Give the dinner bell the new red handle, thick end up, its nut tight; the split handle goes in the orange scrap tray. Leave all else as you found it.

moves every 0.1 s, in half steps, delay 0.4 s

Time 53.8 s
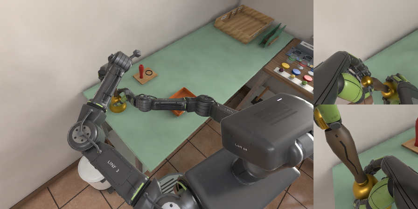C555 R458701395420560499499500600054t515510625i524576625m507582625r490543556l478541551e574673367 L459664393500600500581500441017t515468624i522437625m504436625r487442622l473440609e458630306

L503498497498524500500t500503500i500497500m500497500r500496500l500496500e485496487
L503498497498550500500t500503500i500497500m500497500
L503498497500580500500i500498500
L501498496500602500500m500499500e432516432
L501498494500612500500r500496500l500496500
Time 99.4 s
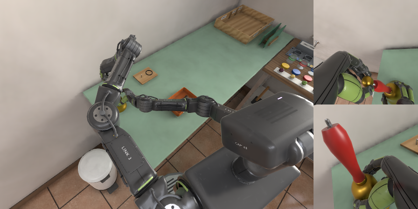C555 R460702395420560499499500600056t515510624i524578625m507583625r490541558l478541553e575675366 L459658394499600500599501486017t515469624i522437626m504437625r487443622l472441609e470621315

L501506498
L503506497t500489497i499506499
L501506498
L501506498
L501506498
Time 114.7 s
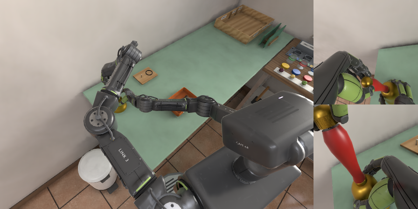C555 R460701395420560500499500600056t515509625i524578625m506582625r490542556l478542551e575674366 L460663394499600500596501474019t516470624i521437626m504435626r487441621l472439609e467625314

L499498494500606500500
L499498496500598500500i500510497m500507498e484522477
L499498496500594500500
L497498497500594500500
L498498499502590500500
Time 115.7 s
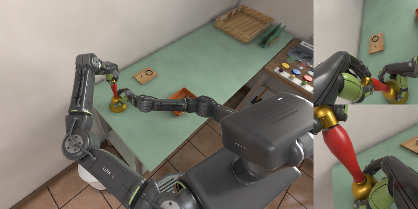C555 R459701394420560500499500600056t515509624i524578625m506582625r490542556l478542551e574674366 L459664392500600500454500411016t517468624i522439625m504436626r487443621l473442609e452634299

Lt500504500i500496500m500495500r500495500l500495500
Lm500497500
Lm500499500
L504498499500492500500
L504496499500472500500
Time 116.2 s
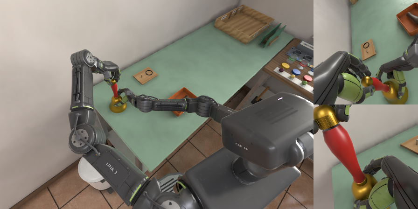C555 R459701394420560500499500600056t514510624i524578625m506582626r490542556l478542551e574674366 L459664392500600500440500420022t517471624i522435626m503433626r487441621l473439609e456634304

L504496499500448500500t499501500i500499500r500494500l500493500e475500465
L506496499502426500500i499499500m500501500
Rt500521497i499490499m500489497 L506498501502412500500
L507496502501408498500r500498500
L507498502500408498500t499500500
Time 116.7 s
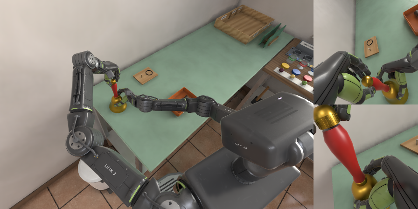C555 R459701394420560500499500600056t514510624i524578625m506582626r490542556l478542551e575674366 L459664392500600500452500412026t517473624i522433626m503431626r487438621l473436609e455634302

L505496503500402498500
L505496505500394500500
L505498503500388500500
L505498503500386500500
L504498501500400500500t500495500i500506500m501506500r500504500l500505500
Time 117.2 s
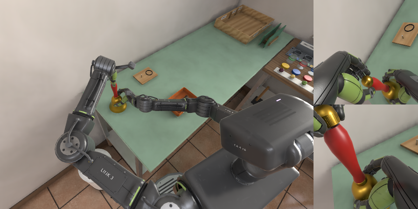C555 R459702394420560500499500600056t515509624i524578625m506582625r490542556l478542551e575675367 L459664393500600500531500405027t515474624i521432626m503432626r487432621l473429609e450631296

L504498501500422500500
L502498500500450500500t500495500i500507500m500506500r500504500l500505500e547492542
Lt500501500i500507500m500500499r500505500l500505500
L503500497498508500500t500496499i500503499m500503498r500508500l500507500
L503502495498534500500t501489497i500505498m500505498
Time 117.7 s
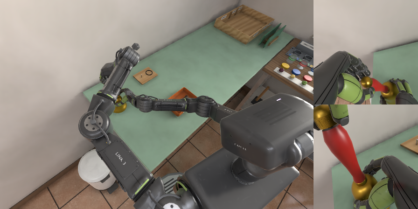C555 R459702395420560500499500600056t515509624i524578625m506582625r490542556l478542551e574675367 L459664394500600501596501471023t515472624i521435626m504434626r487434621l473432609e463626311

L505498495500562500500t501483495i499508497m500507498
L505498495500590500500t501483495i499509497
L502498493498606500500i499511497m501507498l500501500e437514435
L500498492498612500500t499486495i500510496
L499496494500608500500t498486495
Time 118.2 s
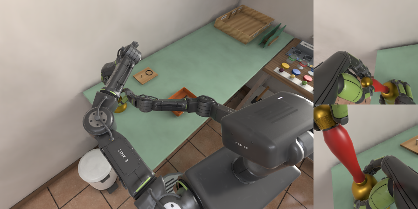C555 R460702395420560500499500600056t515509624i524578625m506582625r490542556l478542551e575674366 L459664394499600500595501469018t516469624i521438626m504436626r487443621l473441609e466625313

L499498496502602500500t497486495
L497496497502596500500
L497496497500594500500
L498498499500592500500
L500498498500582500500
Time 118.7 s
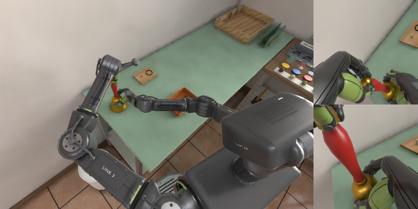C555 R460701394420560500499499600056t515509624i524578625m506582625r490542556l478542551e575674366 L460664393499600499529500404015t518468624i522440625m504436626r487444621l473442609e452630298

L500498498500568500500t497487496i499508498
L500498498500542500500t499494498i499503499m500503499
Lt500501500i500499500m500499500
L502498500500486500500t500503500i500498500m500497500r500497500l500497500e494496493
L502498500500462500500t499504500i500496500m500495500r500495500l500495500
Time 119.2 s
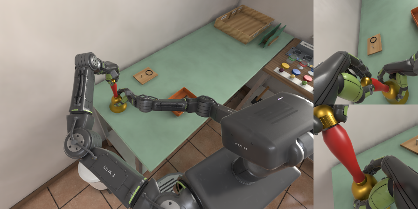C555 R459701395420560500499499600056t515510624i524578626m506582625r490542556l478542551e574674366 L459664392499600500451499413015t517468624i522440625m504436626r487444621l473442609e453635301

L502498500500438500500r500495500l500495500
L504498499501420498500t500502500
L506496499501410498500
L506496501502406500500i500500499
L507496502500404500500
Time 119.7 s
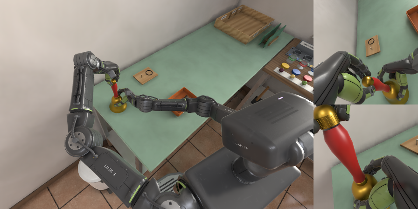C555 R459702394420560500499500600056t515510624i524578626m506582625r490542556l478542551e574674366 L459664393499600500456499410023t517472624i522435626m504432626r487440621l473438609e454634301

L507498502500400498500
L505496503500392498500
L503498503500388500500i500499501r500498500l500498500
L503498503500390500500t498496500i499502501m500507499r500504500l500502500e571480575
L504498501500408500500l500506500
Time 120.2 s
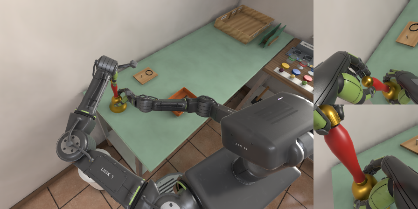C555 R459702394420560500499499600056t515510624i524578626m506582625r490542556l478542551e575674366 L459664393500600500539500408026t517473624i522434625m504431626r487438621l473436609e451631296

L504496499500430500500i499505500m500506499l500506500
L503498497498462500500t499501501i500506500m500501500r500505500l500506500
L503500497498490500500t500501500i500506500r500505500l500506500
L503500497500520500500t500495499i500502499m500503499r500499500l500498500
L503500497500544500500t501487496i500505497m500504498
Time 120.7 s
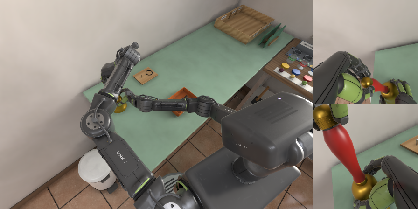C555 R460702394420560500499500600056t515510624i524578626m506582625r490542556l478542551e574674366 L459664394500600501597501475021t516471624i521436626m504435626r487441621l472440610e464626312

L503498495500574500500t501482495i500508497m500506498e446502453
L503498495498598500500t500486496m501505498
L501496494500610500500t500486495i499508497m501506498
L499496494500612500500t499486496
Rt501522498m500490499 L499496494500606500500
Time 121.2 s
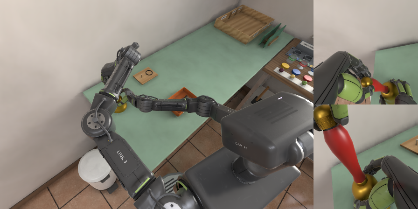C555 R460702395420560500499499600055t515510624i524578626m506582625r490542556l478542551e575674366 L460664394500600500593501464017t516469624i521438625m503436625r487442621l472441610e465626312

L499496496502598500500e482522476
L497498497502594500500
L497496497500594500500
L498498499500590500500
L500498500502578500500
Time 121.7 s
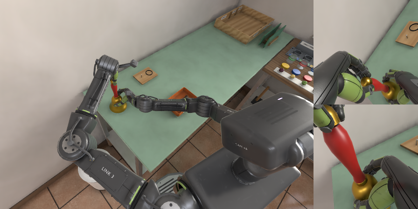C555 R459701394420560500499499600055t515510624i524578626m506582625r490542556l478542551e575674366 L460664393500600499522499402016t517468624i521439625m504436625r487442621l472440610e451631297

L502498500502558500500t499491497i500506498m500504498
L501498498500530500500t500497499i500502499m500501499
Lt500501500i500499500m500499500r500499500l500499500
Lt500503500i500497500m500497500r500496500l500496500
Lt499504500i500496500m500496500r500495500l500495500
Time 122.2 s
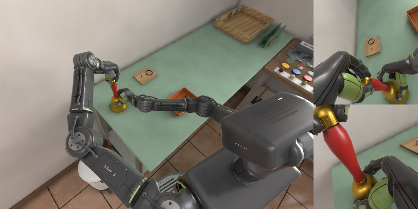C555 R459701394420560500499499600055t516510624i524578626m507582625r490542556l478542551e574674366 L459664393500600500447500415016t517468624i521438625m504436625r487442621l472440610e454635302

hold
Lm500499500
Li499500500
hold
L504498499500486500500
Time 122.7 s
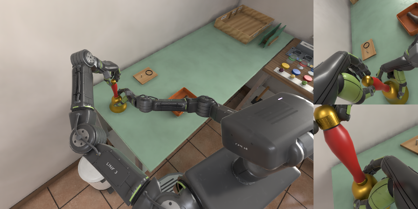C555 R460702394420560500499499600055t515510624i524578626m507583625r490542556l478542551e574674366 L459664392500600500440500420024t517472624i522434625m504432625r487438621l472436610e456634304

L504498499500466500500i500501500e480498476
L504498499500442500500t500501500r500495500l500496500
L506496499502420500500t499501500l500494500
L508498498502410500500
L506494501502408500500
L507496502500406498500
